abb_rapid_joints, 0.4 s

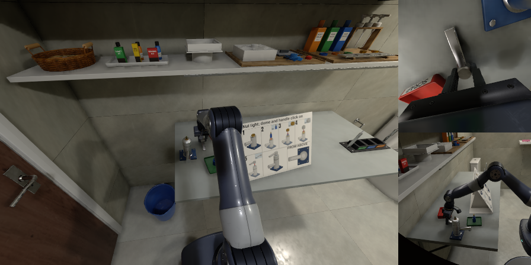R joints 2 58 57 -1 54 3, 689 -29 20, 20 -3 -98, 8 100 -1, 31. Torso joints 492. Base. Head -12 40. Camera 24 136 667, 74 -16 -65, -21 -98 0
MoveAbsJ [2.3,57.7,56.9,-1.2,53.9,3.0], vmax, fine, tool0;
g_MoveTo 31.0;
Set_torso [492.2];
Set_base [0.0,0.0,0.0];
Set_head [-12.0,40.4];

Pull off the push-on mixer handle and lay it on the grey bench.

MoveAbsJ [2.5,57.8,57.2,-0.6,53.5,2.5], vmax, fine, tool0;
g_MoveTo 52.2;
Set_head [-12.1,40.4];
